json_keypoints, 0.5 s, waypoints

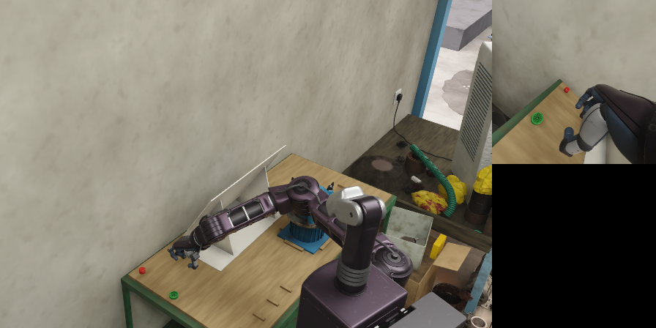R 582 87 122, 1 1 -100, 94 35 2, 23, tips 13 14 90, 13 64 91, 5 36 63, -8 34 56, -18 32 51. Base. Camera -433 675 1238, 66 -52 -54, -60 -80 5
{"arm": {"points": [580.1, 85.8, 241.6, 561.6, 79.1, 121.3, 602.2, 94.3, 122.0], "thumb": [13.3, 14.3, 90.2], "index": [13.3, 64.5, 91.2], "middle": [5.4, 36.2, 62.7], "ring": [-8.3, 33.7, 55.7], "little": [-18.3, 32.4, 50.5]}, "base": [0.0, 0.0, 0.000]}

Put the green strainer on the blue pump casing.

{"arm": {"points": [579.5, 121.8, 167.0, 562.5, 113.6, 46.5, 601.7, 132.9, 47.6], "thumb": [13.2, 14.3, 90.2], "index": [13.1, 64.3, 91.4], "middle": [5.5, 36.2, 62.8], "ring": [-8.3, 33.8, 56.1], "little": [-18.1, 32.4, 50.6]}, "base": [-0.1, -0.1, 0.000]}
